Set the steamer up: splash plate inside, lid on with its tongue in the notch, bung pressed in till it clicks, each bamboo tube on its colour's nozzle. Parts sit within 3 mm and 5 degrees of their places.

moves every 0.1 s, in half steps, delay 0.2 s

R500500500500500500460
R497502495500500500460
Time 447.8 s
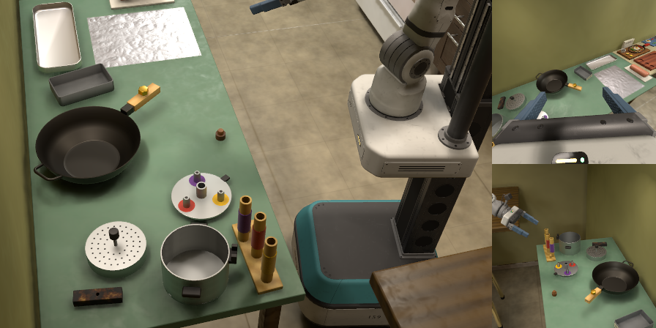C547 R513703575413548512514499599110e645661611

R491508486500498498460
R478518470499496496460
R466530453499492494460
R453542436499490494460
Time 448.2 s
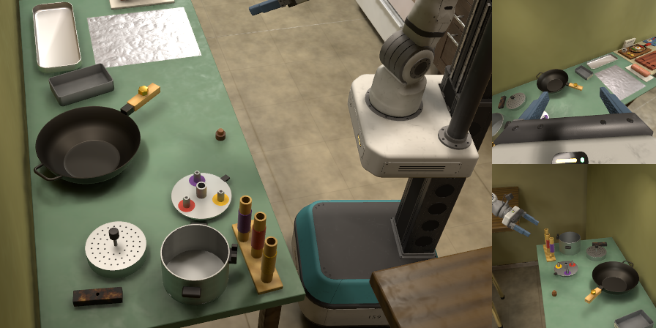C547 R511705572414550511512499599090e641660609

R444552421498488491460
R438558412498486489467
R436560411500486490500
R438558412500486490500
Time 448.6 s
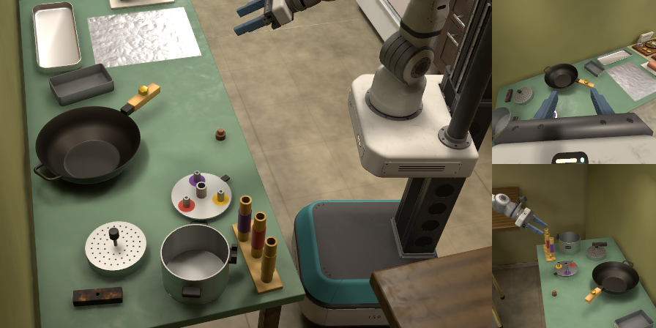C547 R499715556417555504504499600054e624657600

R439558410498486489500
R439558410498484489500
R437558409500484490500
R436558411500486490500
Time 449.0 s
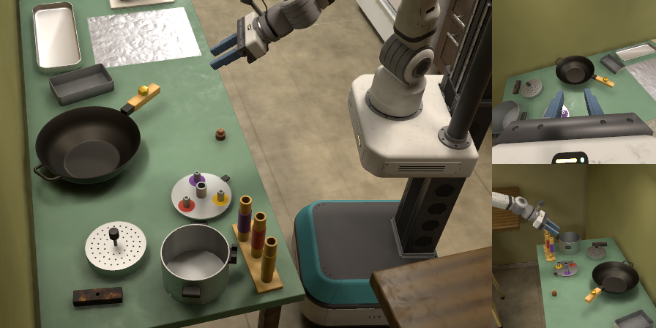C547 R486728537421562495494499600039e604658587

R438558412500486490500
R438558412500486490500
R438556412500486490500
R437556409500486490500
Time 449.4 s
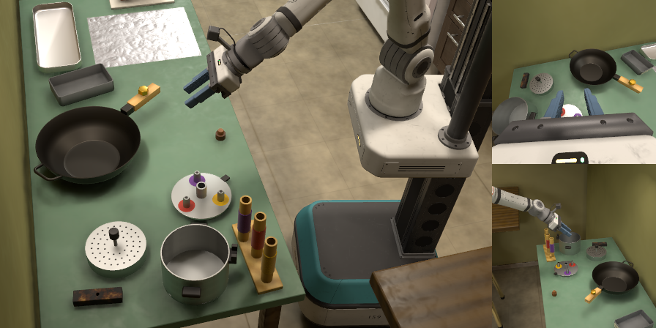C547 R473740518427568488484499599039e585664574

R437556409502484490500
R438556412502484490500
R438556412502486490500
R438556414502486490500
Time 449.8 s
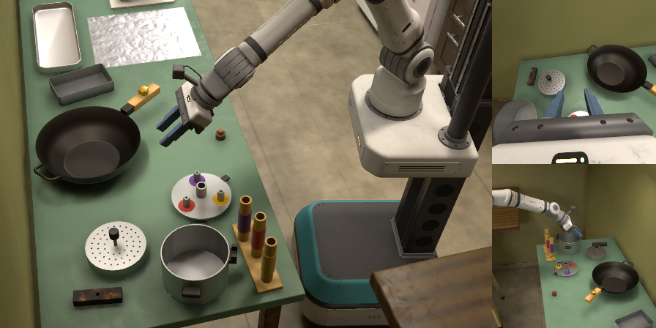C547 R459753499435574482473499596039e568677560

R440556414502486490500
R443550419502486490500
R450544425502488492500
R457538437501490494500
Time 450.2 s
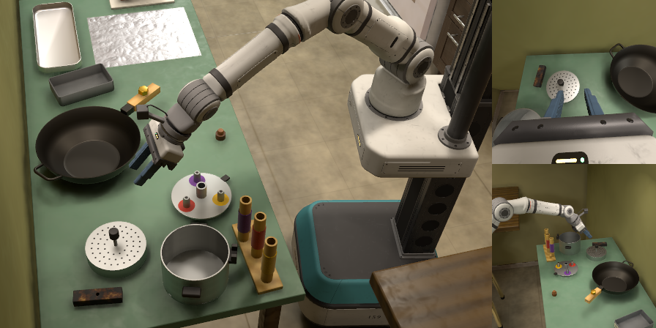C547 R447765480442579478464499593039e553698548

R463532448501492494500
R470524460501492496500
R480518473
R489508485500498500500
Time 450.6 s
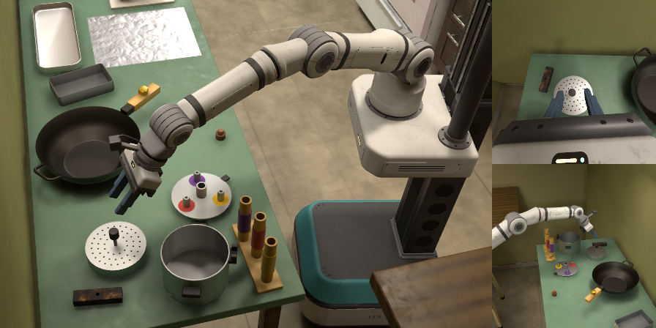C547 R438772469448582476458500591039e543721539

R497500493
hold
hold
hold
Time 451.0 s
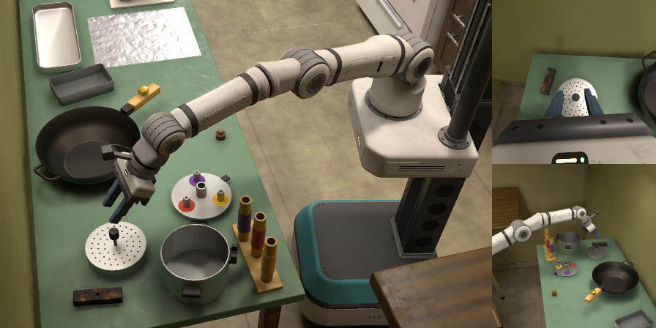C547 R437774467448582476457500590039e541728538

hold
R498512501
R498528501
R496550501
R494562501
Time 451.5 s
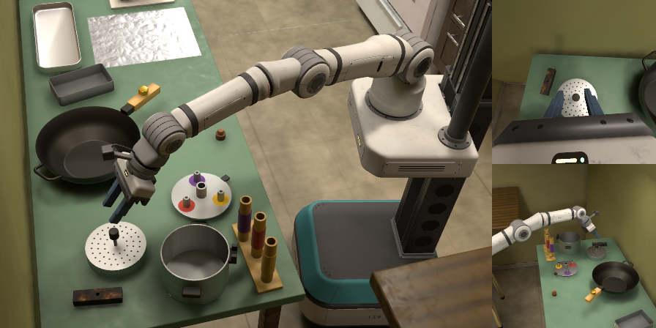C547 R437775467448582476457500591039e541728538

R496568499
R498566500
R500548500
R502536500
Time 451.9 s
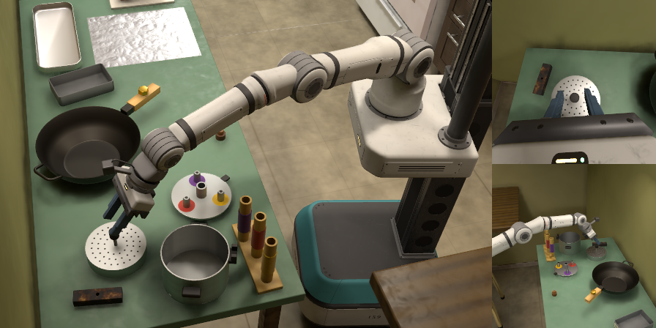C547 R436788467448582476457500591040e540733537

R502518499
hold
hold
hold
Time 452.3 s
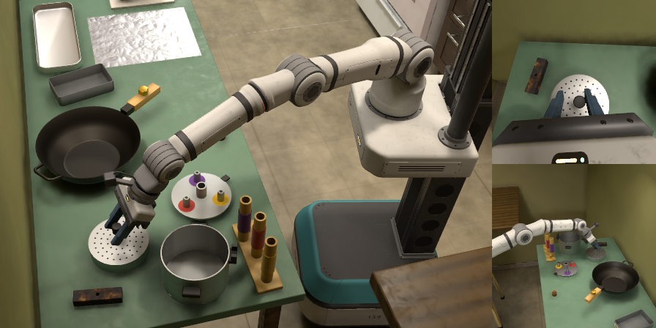C547 R436794467448582476458500591040e540734537

R500490498
R500476498
R500458498
R500450500
R503464507501508496500
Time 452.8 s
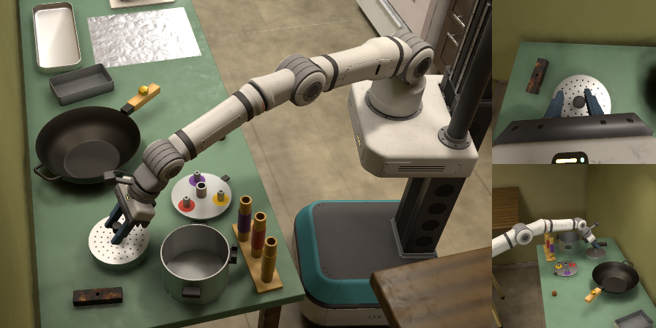C547 R436791467448582476458500591040e540732537

R505484515501516494500
R504500517503518495500
R505504515503516495500
R504506509501510496500
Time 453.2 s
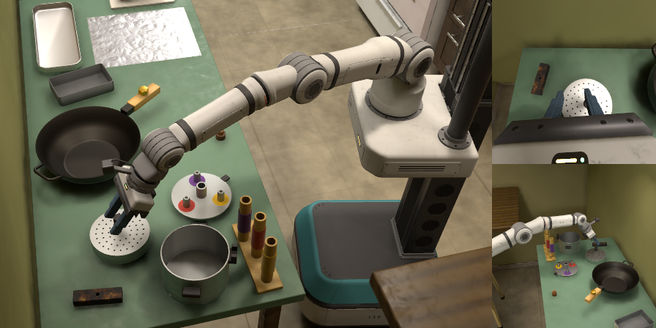C547 R437785469449584480464500593039e540732537

hold
hold
hold
hold
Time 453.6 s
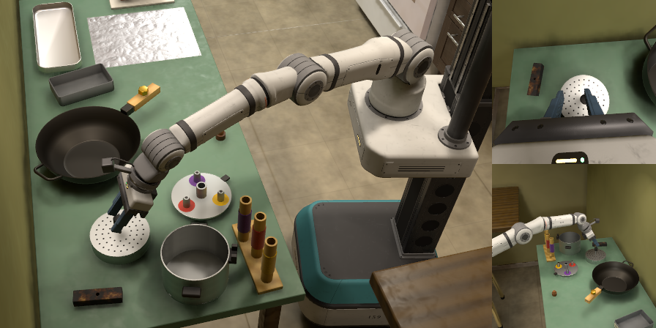C547 R437786471449585484470500595039e540732537

R500500508
R500504518
R500510527
R501518529
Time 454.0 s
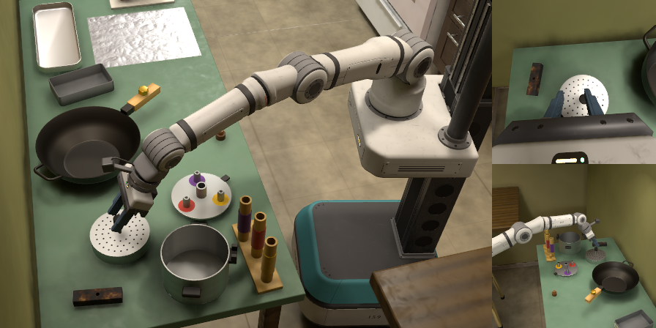C547 R437786472449585484470500595039e541729538

R502528519
R500534508
R500530502
R500520500
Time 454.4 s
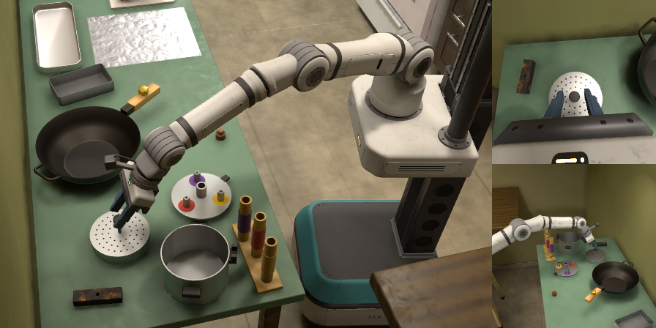C547 R437792476449585484470500595039e541726540

R502508500
hold
R500500500
R500500500500500500461
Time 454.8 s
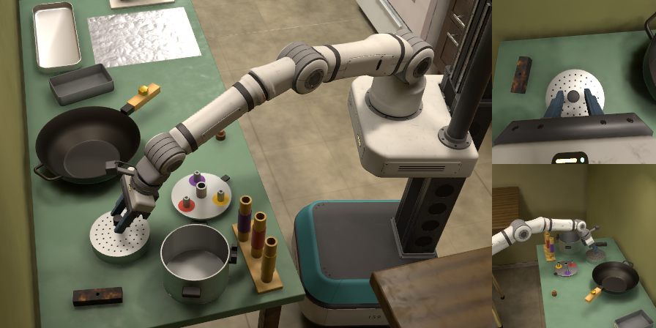C547 R437795476449585484470500595039e540726540

R500500500
hold
hold
hold
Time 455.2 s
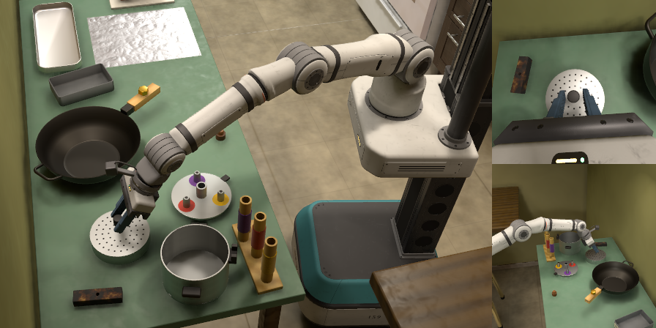C547 R437795476449585484470500595024e540727540

hold
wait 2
R500488500
R502472500
R504444499
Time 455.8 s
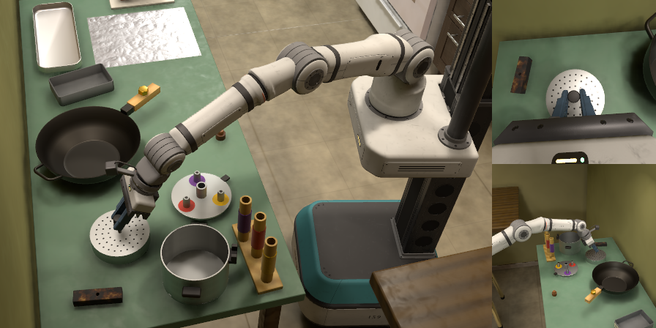C547 R437794476450585484470500595021e540726540

R509418498500498500500
R522398495500496500500
R537390490500492500500
R563396486500486500500
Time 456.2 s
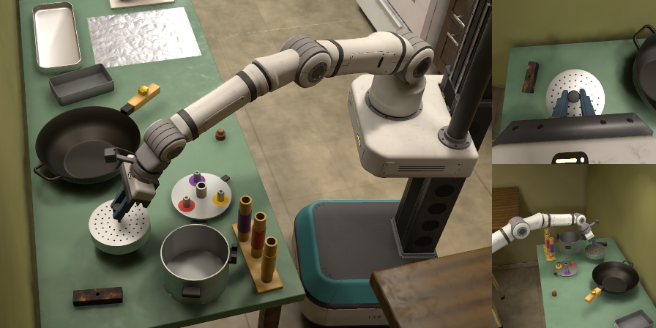C547 R439779476450585483468500595021e543719541

R583410480500482500500
R602436476500478500500
R615460471500476500500
R622484471500474498500
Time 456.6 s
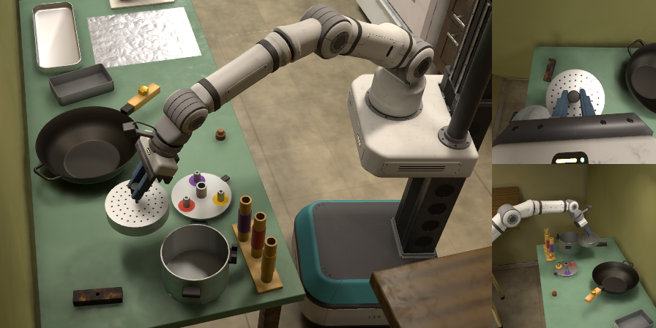C547 R456760472452585477457500590021e555698544

R619498472500474498500
R604508477500478498500
R585512481500482498500
R559510485500486500500
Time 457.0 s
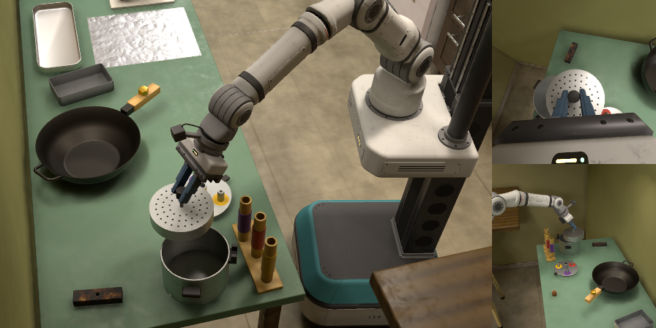C547 R480759466457585469441500581021e569684547

R535506492500492500500
R515502497
R504500499
hold
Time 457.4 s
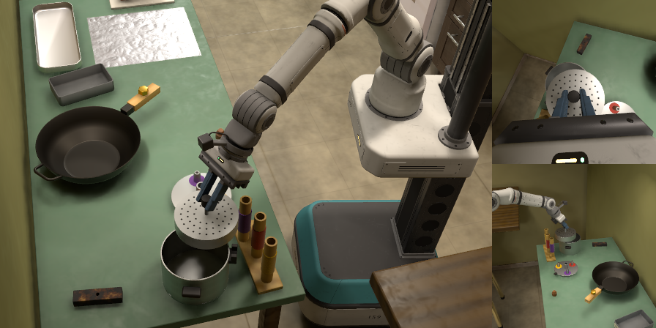C547 R489761464459585466436500577021e573681548

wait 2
R496500491
R489502477
R480506461
R476510451
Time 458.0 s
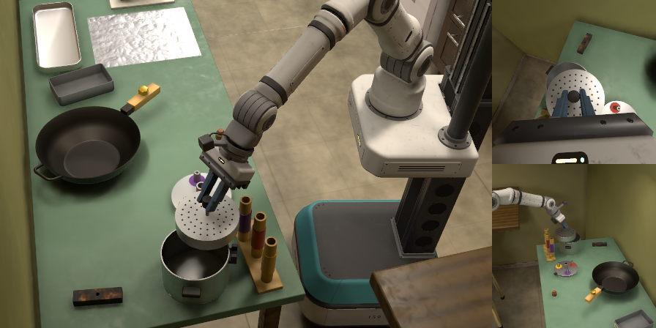C547 R489761463460585466436500577021e572683546

R477514456
R483518467
R490526481
R497532493
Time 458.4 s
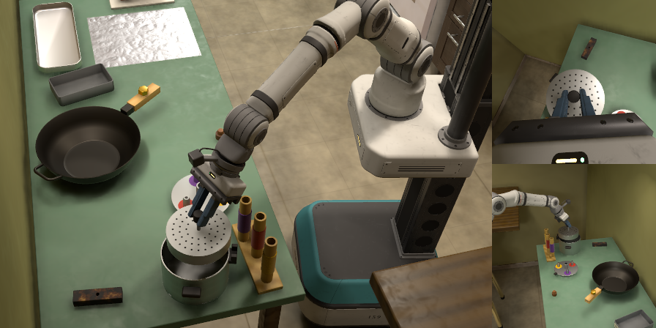C547 R484764453460585467436500577021e567691540

R500538498
R502538500
R500548500
R500558502
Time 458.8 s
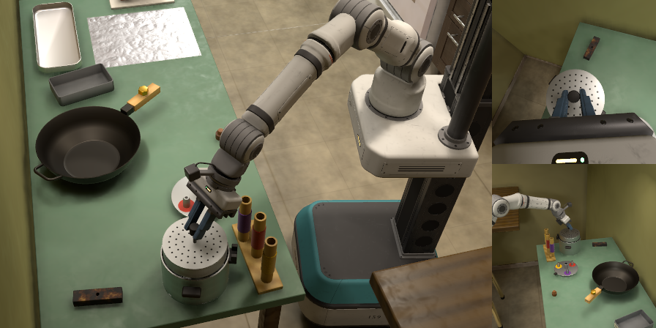C547 R483771451459585466436500577021e566694538

R500564502
R501562502
R502554500
R502544500
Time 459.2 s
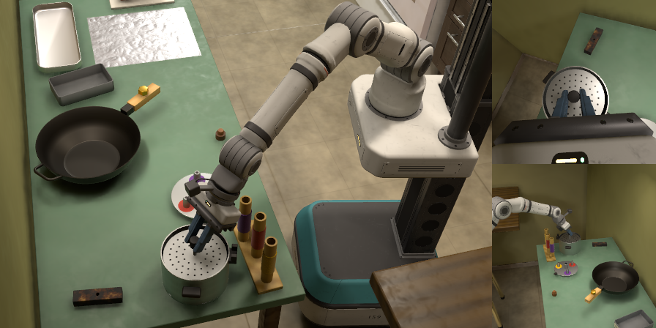C547 R483784452460585466436500577021e563698535

R500532500
R500520500500498500519
hold
R501502502500500500500
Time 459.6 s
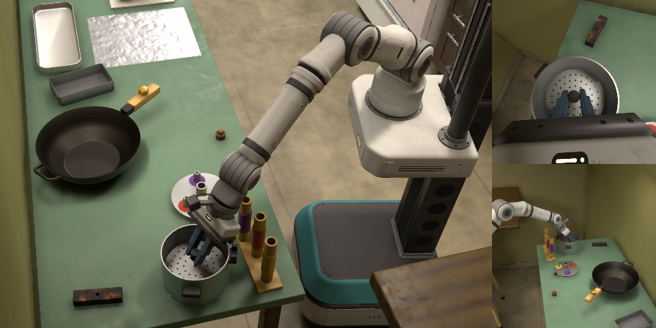C547 R483793451460585466436500577021e562702534

hold
hold
hold
hold
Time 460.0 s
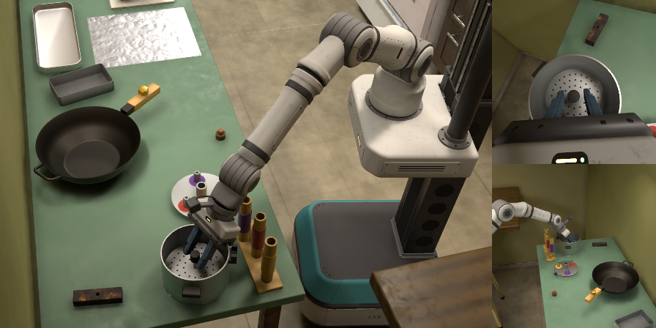C547 R483794452460585466436500577040e562702534

hold
R500488500
R500474500
R500454500
R500440500
R499436504
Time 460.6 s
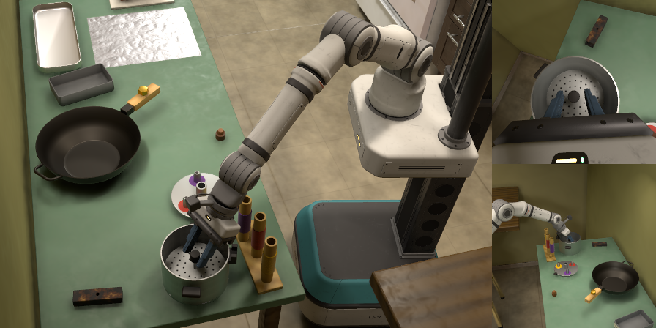C547 R483790452460585466436500577040e563700535

R496442509501500502500
R489458522506502512500
R483474537508504520504
R477490554506502528500
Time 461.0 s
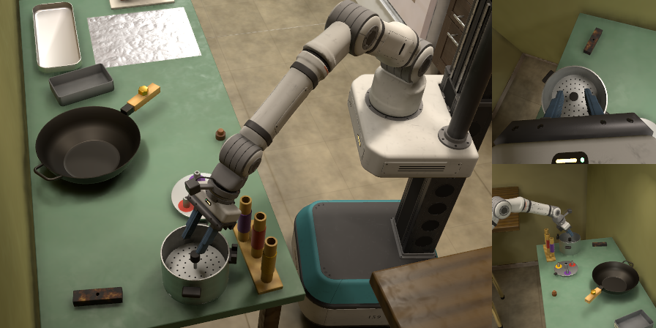C547 R482777453458584467436498577040e565694538

R470498569503498531500
R468508577500492527500
R471514580497486522500
R483520591495478513500
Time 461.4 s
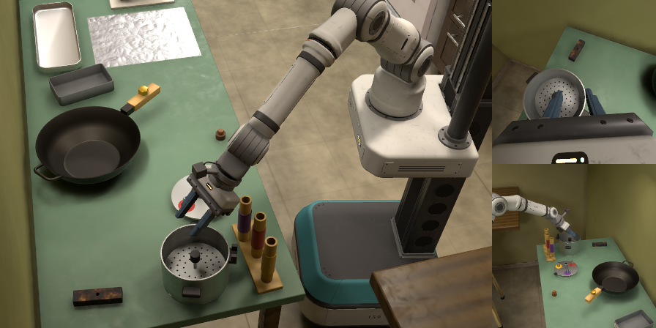C547 R477776465442575469438483576044e567687544

R495524601493472503500
R510524607491470496500
R527526605489470493500
R536528594491472488500
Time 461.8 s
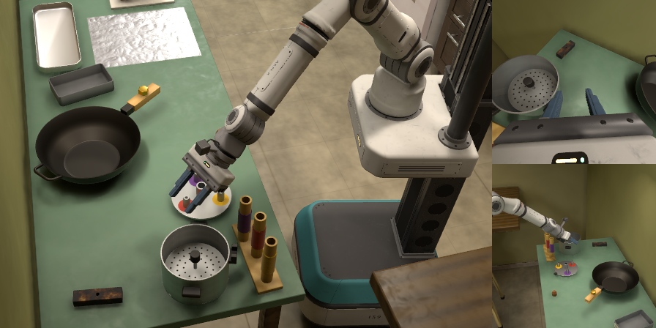C547 R474780485443570456427482566044e565681558

R536530582492474482500
R533538563497480479500
R524542547498484481500
R514536528
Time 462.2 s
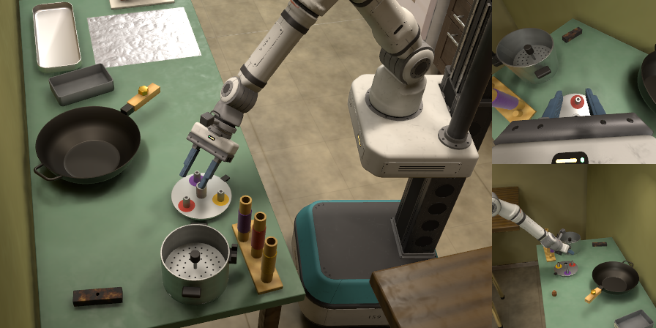C547 R481786505461571442414494551044e561678569

R505530513501496496500
R501516502
R500506500500500500500
hold
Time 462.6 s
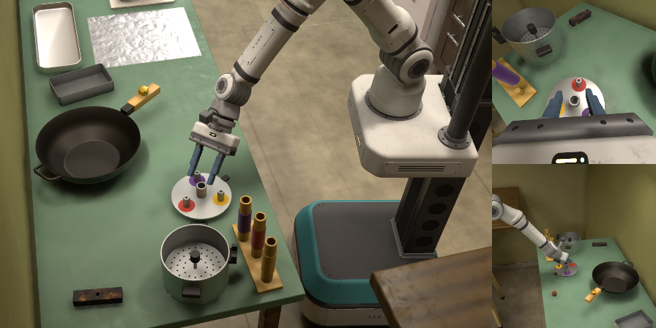C547 R484793510469573439411500545044e558681570

hold
hold
R500510500
R500520500
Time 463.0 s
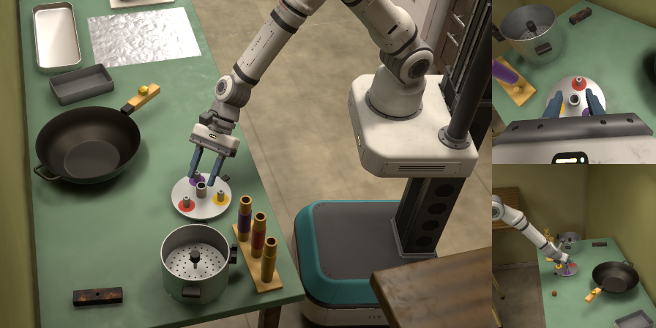C547 R484794510469573439411500546044e558681570

R500534498
R502542499
R502538500
R500524500
